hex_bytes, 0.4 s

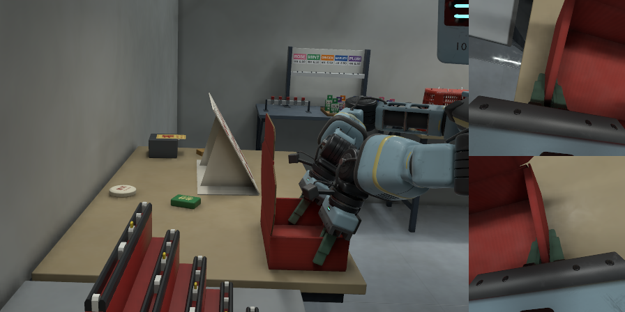R 171 461 1215, -49 87 -1, -2 0 100, 10. L 196 452 965, -33 94 0, -2 -1 100, 9. Base. Camera 484, 1 24 97, 100 -4 0

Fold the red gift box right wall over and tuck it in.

7E680983D801812807C678017FB8027F48097FEC5A800800800
